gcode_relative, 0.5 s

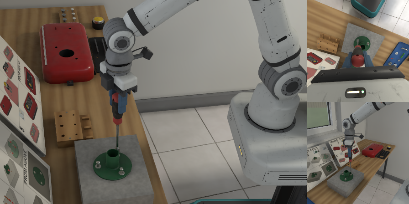R 550 99 273, -1 -1 -100, -56 83 0, 31. Base. Camera 573 1061 1065, -10 -77 -63, -100 6 7

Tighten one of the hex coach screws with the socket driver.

G91 G1 X-2.5 Y1.3 Z3.4 A-0.3 B0.0 C52.8 S0.0
